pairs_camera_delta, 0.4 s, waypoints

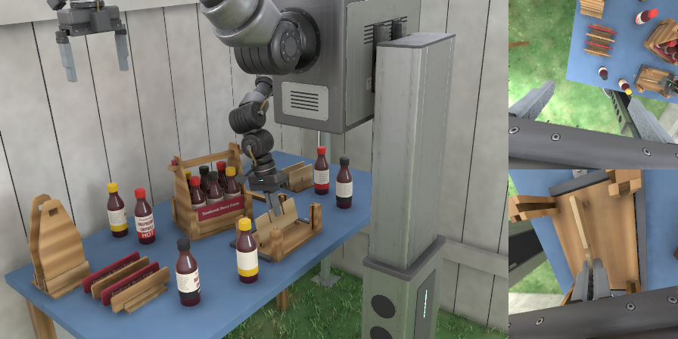R 62 123 1447, 25 95 20, -72 4 70, 4. L -314 -201 1001, 5 93 37, 65 -32 69, 110. Base. Camera 741, -5 -93 -37

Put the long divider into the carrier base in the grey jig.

R: position x=-1 y=+6 z=+4 rotation rx=+0.3 ry=+0.3 rz=+0.6 grip=-4 | L: position x=+0 y=+0 z=+0 | base forward=+0 left=+0 turn_left=+0.0
